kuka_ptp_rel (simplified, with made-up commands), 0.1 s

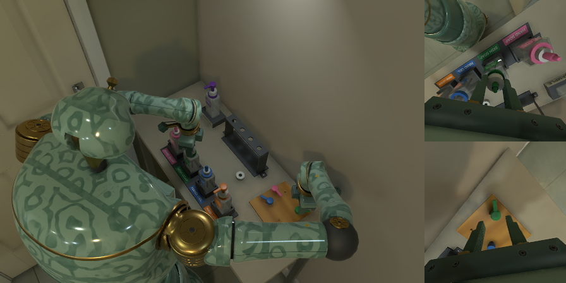R joints 98 62 -123 95 -111 69 -107, 445 -396 889, 1 0 -100, -85 -53 -1, 43. L joints 67 14 -73 103 113 -132 -119, 397 15 966, 0 1 -100, 93 36 0, 31. Torso joints 375. Base. Camera -161 -427 2025, 48 31 -82, 53 -85 -1

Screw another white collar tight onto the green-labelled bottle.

L: PTP_REL {A1 -0.02, A2 0.11, A3 0.10, A4 0.10, A5 0.10, A6 0.04, A7 -0.18}
L: GRIP(19.6)
